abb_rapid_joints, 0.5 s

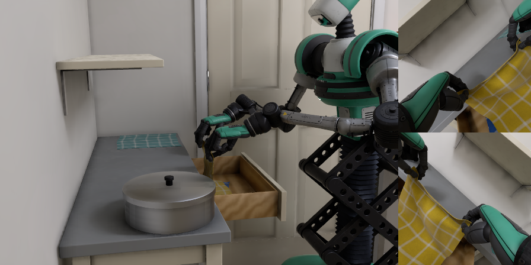R joints 24 20 -36 113 -4 -60 33, 550 -39 857, 39 9 -91, 89 22 40, 0, tips 19 57 116, 22 67 127, 4 61 126, -10 42 60, -22 41 54. L joints 36 57 -47 118 14 -47 52, 555 173 866, 40 -7 -92, -89 21 -40, 0, tips 21 -57 116, 21 -68 127, 4 -60 126, -10 -40 66, -21 -39 60. Torso joints 235. Base. Camera 801 1386 1211, -16 -97 -21, -99 16 -2
T_ROB_R: MoveAbsJ [24.3,19.8,-36.5,113.3,-3.8,-60.2,33.2], vmax, fine, tool0;
T_ROB_R: g_MoveTo 0.0;
T_ROB_R: Set_thumb [18.9,56.8,116.4];
T_ROB_R: Set_index [21.7,67.5,127.2];
T_ROB_R: Set_middle [4.0,61.3,125.8];
T_ROB_R: Set_ring [-9.8,41.8,59.9];
T_ROB_R: Set_little [-21.8,40.7,54.4];
T_ROB_L: MoveAbsJ [36.0,56.6,-46.6,118.3,13.6,-47.0,52.4], vmax, fine, tool0;
T_ROB_L: g_MoveTo 0.0;
T_ROB_L: Set_thumb [21.5,-56.7,116.4];
T_ROB_L: Set_index [21.4,-67.5,127.3];
T_ROB_L: Set_middle [4.2,-59.9,125.5];
T_ROB_L: Set_ring [-9.8,-40.4,66.2];
T_ROB_L: Set_little [-21.4,-39.4,59.6];
Set_torso [234.6];
Set_base [0.0,0.0,0.0];

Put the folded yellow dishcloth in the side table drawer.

T_ROB_R: MoveAbsJ [21.3,19.7,-36.3,111.3,-9.6,-53.2,36.2], vmax, fine, tool0;
T_ROB_R: Set_thumb [20.2,65.3,111.3];
T_ROB_R: Set_index [21.2,60.0,125.8];
T_ROB_R: Set_middle [3.8,59.1,125.2];
T_ROB_R: Set_ring [-9.9,41.7,59.1];
T_ROB_R: Set_little [-21.6,40.7,54.5];
T_ROB_L: MoveAbsJ [31.5,54.4,-45.5,116.2,4.3,-42.7,56.4], vmax, fine, tool0;
T_ROB_L: Set_thumb [23.2,-64.1,111.3];
T_ROB_L: Set_index [20.9,-59.3,125.6];
T_ROB_L: Set_middle [4.4,-59.7,125.5];
T_ROB_L: Set_ring [-9.8,-40.6,66.2];
T_ROB_L: Set_little [-21.5,-39.0,60.0];
